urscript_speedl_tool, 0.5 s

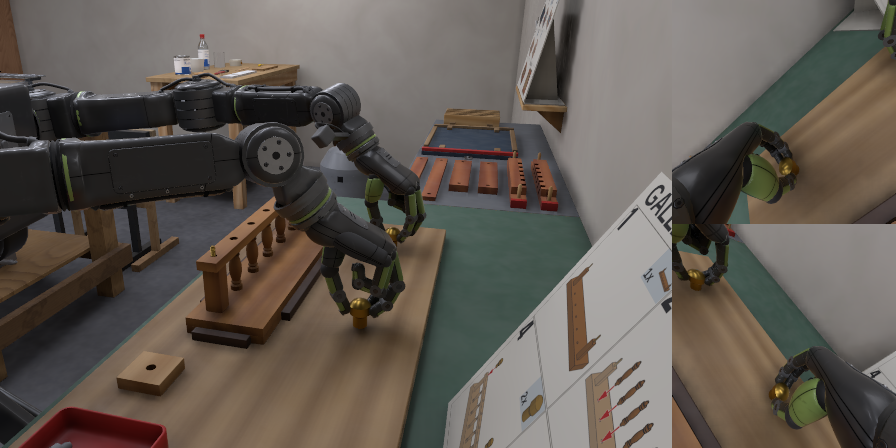R 31 333 600, 1 100 0, 99 -1 12, 19, tips 15 29 124, 24 63 125, 6 64 125, -10 40 59, -21 40 53. L 93 334 845, 0 100 0, -94 0 35, 19, tips 15 -31 124, 24 -65 125, 6 -65 125, -10 -40 57, -21 -41 52. Base. Camera 1243, 0 36 93, 100 0 0

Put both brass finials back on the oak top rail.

speedl(in_tool([0.017, -0.077, -0.156, 0.00, 0.00, -0.32]), a=5) # right
rq_move(242) # right
set_thumb([0.000, -0.001, 0.000]) # right
set_index([0.001, 0.004, 0.002]) # right
set_middle([0.000, 0.002, 0.002]) # right
set_ring([-0.002, 0.003, -0.003]) # right
set_little([-0.001, 0.004, -0.004]) # right
speedl(in_tool([-0.006, 0.035, -0.110, 0.01, 0.01, -0.55]), a=5) # left
rq_move(244) # left
set_thumb([0.000, -0.004, -0.003]) # left
set_index([0.000, 0.001, -0.002]) # left
set_middle([0.001, 0.002, -0.001]) # left
set_ring([0.000, -0.005, -0.003]) # left
set_little([0.000, 0.000, 0.000]) # left
set_base([0.000, 0.000, 0.000])
